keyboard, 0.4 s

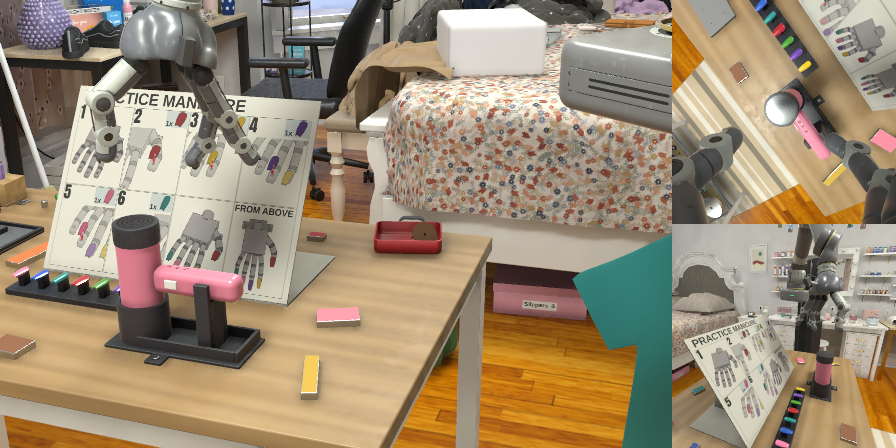R -232 297 1073, -24 97 -1, 85 22 48, 88, tips 0 -57 176, 30 123 158, 0 55 178, -30 120 161. Base. Camera 558, -1 35 94, 100 2 0

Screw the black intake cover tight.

> d14 r26 j6 z2 index 0 0 -1
